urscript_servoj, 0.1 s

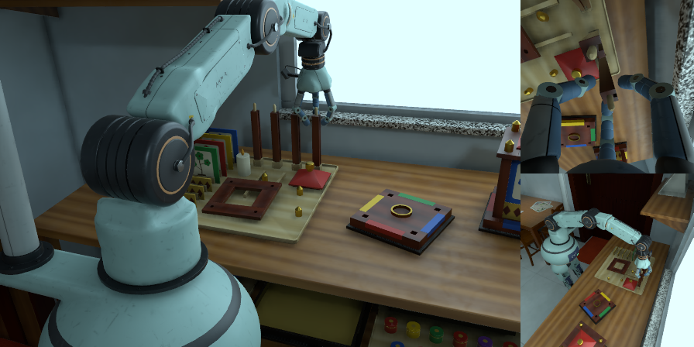R joints 4 63 40 1 67 42, 716 -50 167, 9 0 -100, 69 -72 6, 35, tips 0 -26 147, 22 12 146, -22 12 146. Torso joints 322. Base. Camera -539 -408 660, 82 35 -45, 36 -93 -6
servoj([0.0726, 1.0956, 0.7060, 0.0152, 1.1777, 0.7334])
rq_move(192)
set_thumb([0.000, -0.026, 0.147])
set_index([0.022, 0.012, 0.146])
set_middle([-0.022, 0.012, 0.146])
set_torso([0.322])
set_base([0.000, 0.000, 0.0000])

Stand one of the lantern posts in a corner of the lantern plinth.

servoj([0.0724, 1.1354, 0.7270, 0.0158, 1.1154, 0.7317])
rq_move(191)
set_index([0.022, 0.013, 0.146])
set_middle([-0.022, 0.013, 0.146])
